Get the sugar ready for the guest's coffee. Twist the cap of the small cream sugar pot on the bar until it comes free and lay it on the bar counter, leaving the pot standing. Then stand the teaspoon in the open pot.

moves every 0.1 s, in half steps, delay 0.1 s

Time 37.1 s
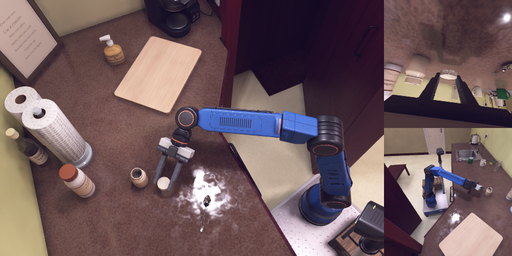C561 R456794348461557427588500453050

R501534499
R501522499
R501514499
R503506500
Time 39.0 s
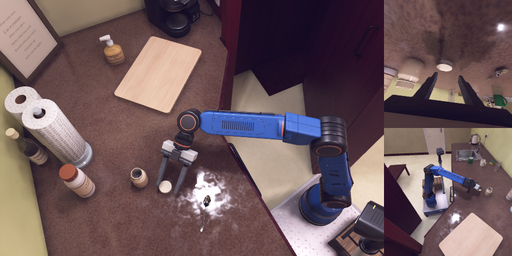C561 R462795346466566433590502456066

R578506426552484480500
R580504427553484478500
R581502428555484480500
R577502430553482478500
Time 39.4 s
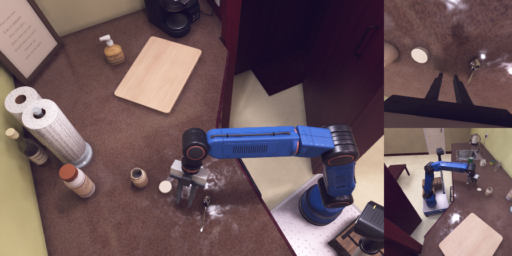C561 R479796331483591462595504468034

R572500437549484479500
R562500446542488483500
R546496461529490487500
R527496476519494491500
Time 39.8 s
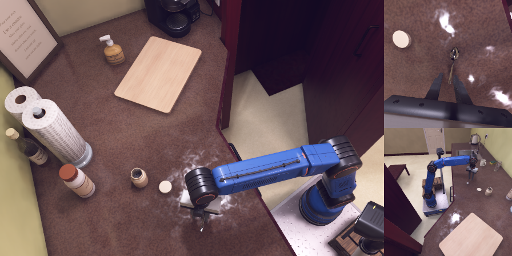C561 R493796319497600494598502479034

R513498488
R507496496
hold
hold
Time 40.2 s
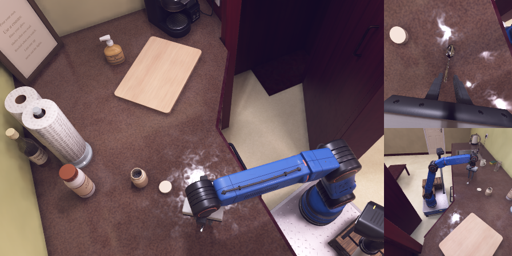C561 R495796317500600500598500480034

hold
R503496500
hold
R503498500
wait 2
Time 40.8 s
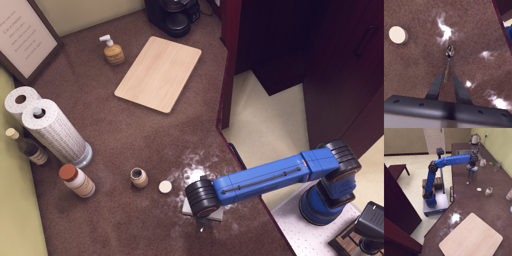C561 R495797317500600500598500480034

hold
R499506499500502500492
R494518500500504500500
R494526500500506500500
R497528500
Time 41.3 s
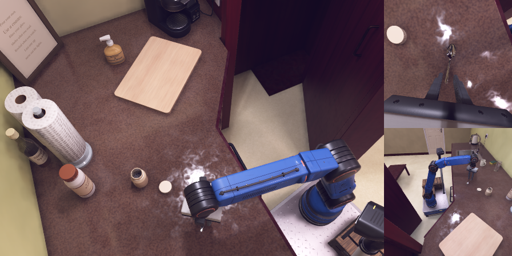C561 R494800317500600500598500478032

R500524500500502500500
R500518500
R503508500
hold
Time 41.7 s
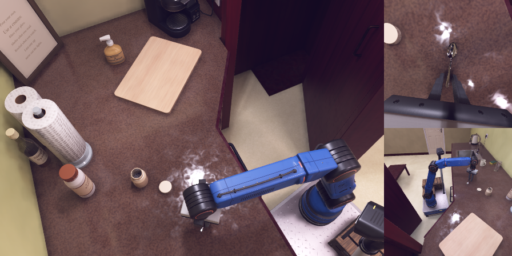C561 R494805317501600500597499477026

R503500500500500500474
hold
hold
hold
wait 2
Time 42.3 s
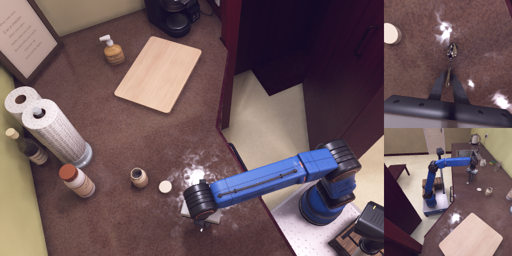C561 R494805317500600500597500477012

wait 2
R504494499
R504488499
R504474499
R503460500
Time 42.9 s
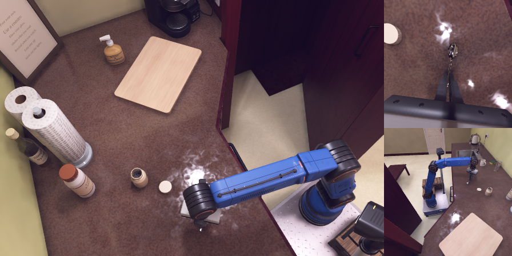C561 R494805317501600500597499477007

R503458500
R501466499
R501480499
R503490500
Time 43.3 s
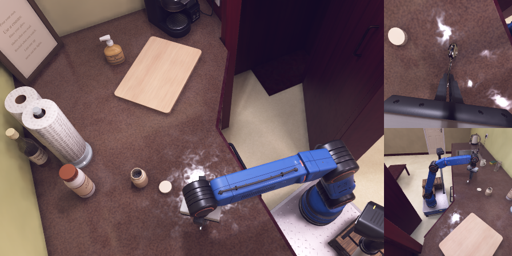C561 R494797317500600500597499477007

hold
hold
hold
R496490501498504504500
R486480508494506508500
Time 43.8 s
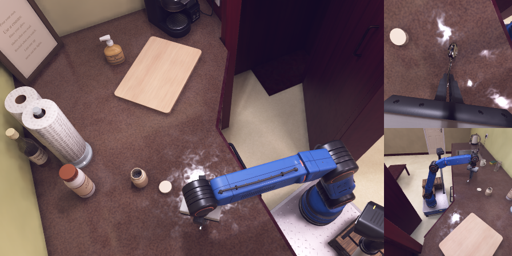C561 R494797317501600500597499477007

R471466516484510515500
R457454524476516522500
R443440530471522527500
R432432535468524530500
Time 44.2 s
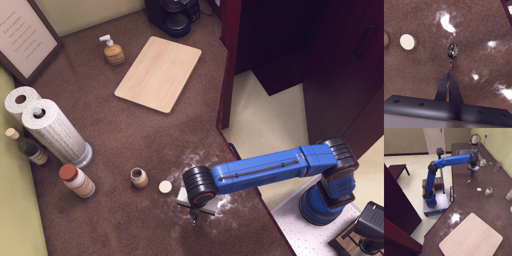C561 R487791320490599489595506468007

R428432539466524531500
R426432541465526532500
R426430544466526534500
R424432545466526534500
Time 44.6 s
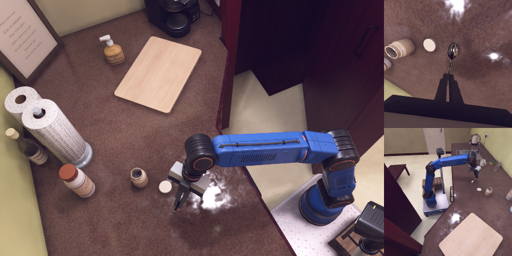C561 R471777328467589469585514449007

R423432546465528532500
R423432549465528532500
R423434549465526535500
R421438550465526535500
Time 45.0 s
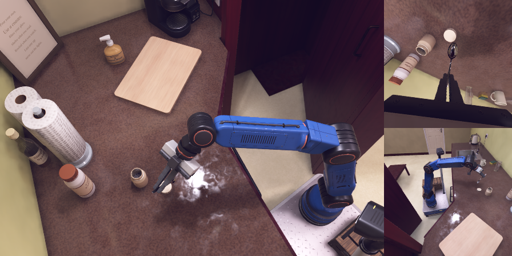C561 R454763338441568457569515430007

R418452553463528537500
R418468556462528535500
R427488553466526531500
R440502547473522524500
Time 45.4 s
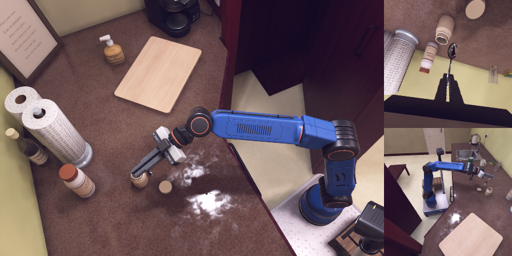C561 R435753349419538455551508414007

R459506532482516519500
R477504519490510512500
R491500508
R499500501499502501500
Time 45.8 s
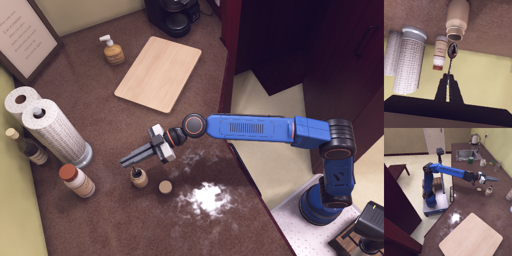C561 R425754357410520461540501408007

hold
hold
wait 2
R503494497
hold
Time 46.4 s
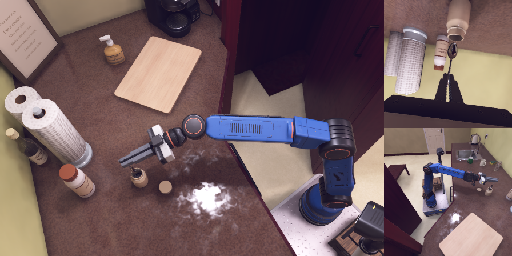C561 R425755357410519462539500408007

R503494497
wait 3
R507506499
R510518499
R513532502
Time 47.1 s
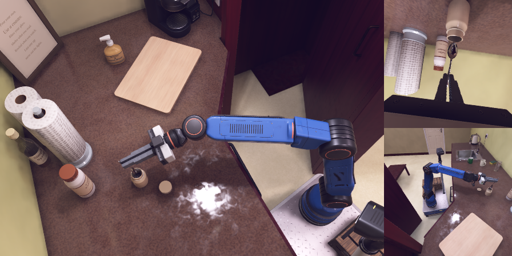C561 R425756357409519462539500408007

R513548502
R513552502500498497500
R510548502502500496500
R507538502503500494500
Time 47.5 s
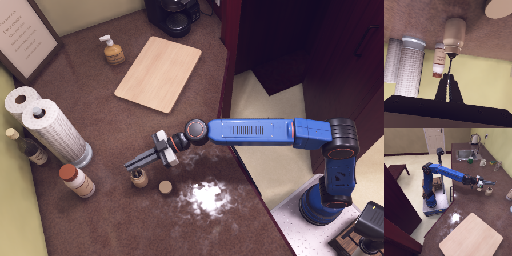C561 R427767357410520461539500408007

R503530500503500492500
R499530499505500487500
R497528497505500487500
R497522497503500489500
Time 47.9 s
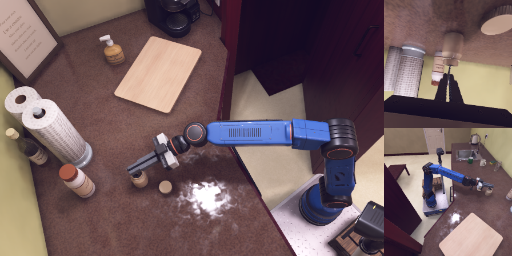C561 R427775357411527462539500408007

R499516499505500490500
R501508499
R501500499
hold
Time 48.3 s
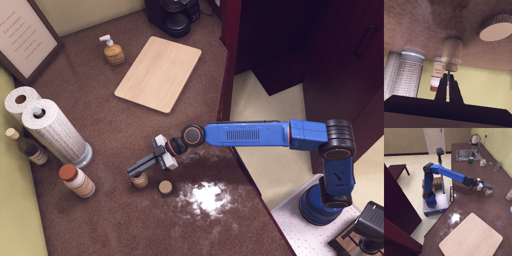C561 R427779357413533463539500408007

hold
hold
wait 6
R503496500500500500515
hold
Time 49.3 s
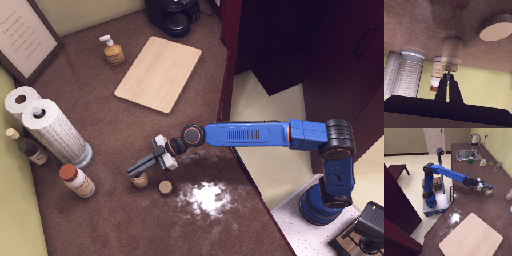C561 R427779357413533463539500408007

hold
hold
hold
hold
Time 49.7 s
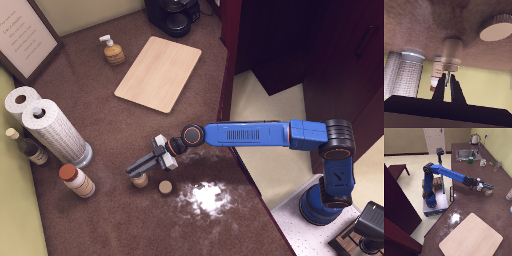C561 R427779357413533463539500408023

R504494499500500500528
R510492502
R518486505
R535478511
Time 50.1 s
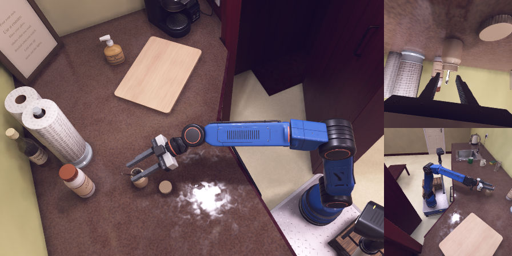C561 R427778357413533463539500408050

R552468518
R568460524
R574460527
R570462526
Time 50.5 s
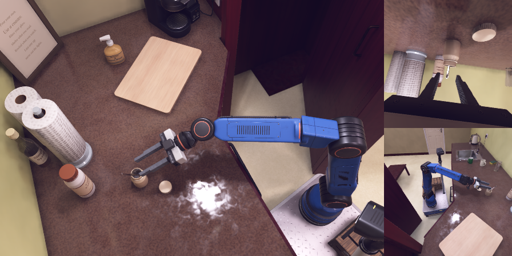C561 R437773362413533463539500408050

R558468522500500500500
R540476514
R525486507
R513492502
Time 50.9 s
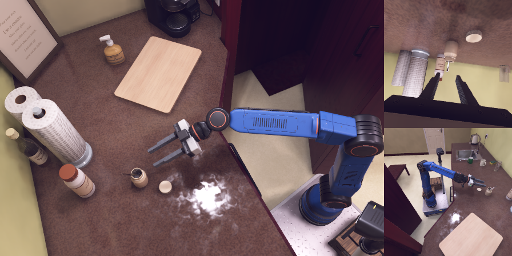C561 R449767367413533463539500408050

hold
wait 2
R501496499
hold
hold
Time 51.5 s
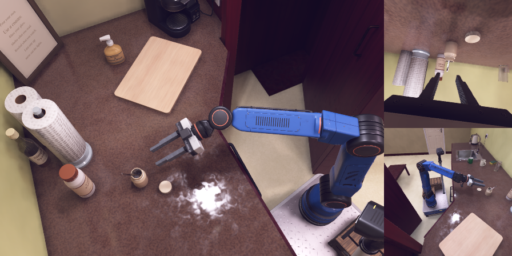C561 R451766367413533463539500408050

hold
hold
hold
hold
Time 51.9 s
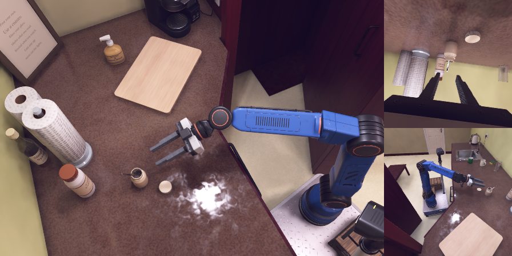C561 R451766367413533463539500408050

hold
hold
hold
hold
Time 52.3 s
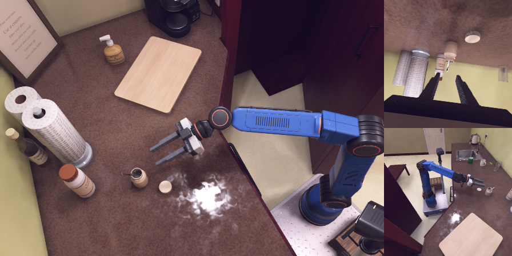C561 R451766367413533463539500408050

hold
hold
hold
hold
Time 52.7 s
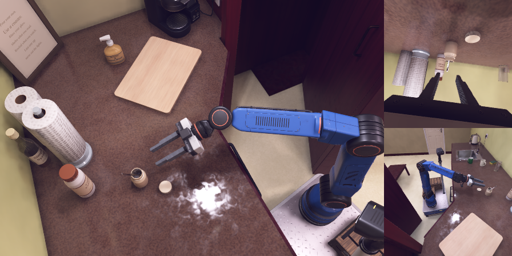C561 R451766367413533463539500408050

done
